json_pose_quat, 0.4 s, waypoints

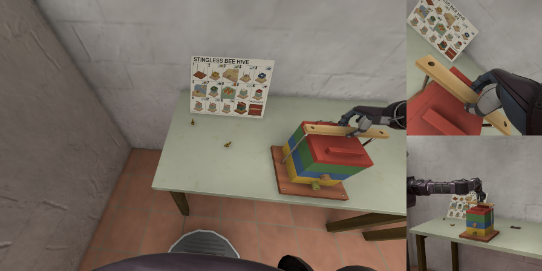R 467 -413 269, -1 2 -100, 100 -1 -1, 25, tips 12 20 105, 20 58 106, 5 58 106, -8 35 48, -18 34 44. Base. Camera 125 2 645, 60 5 -80, 8 -100 0
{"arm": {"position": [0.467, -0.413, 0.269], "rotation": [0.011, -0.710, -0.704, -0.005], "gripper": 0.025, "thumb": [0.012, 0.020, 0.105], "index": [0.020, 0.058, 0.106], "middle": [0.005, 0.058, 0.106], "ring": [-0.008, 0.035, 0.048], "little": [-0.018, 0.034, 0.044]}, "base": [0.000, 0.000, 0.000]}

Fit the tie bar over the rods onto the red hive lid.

{"arm": {"rotation": [0.004, -0.715, -0.699, -0.001], "gripper": 0.010, "thumb": [0.012, 0.029, 0.103], "index": [0.019, 0.054, 0.104], "middle": [0.006, 0.052, 0.104], "ring": [-0.008, 0.035, 0.049], "little": [-0.018, 0.034, 0.045]}}
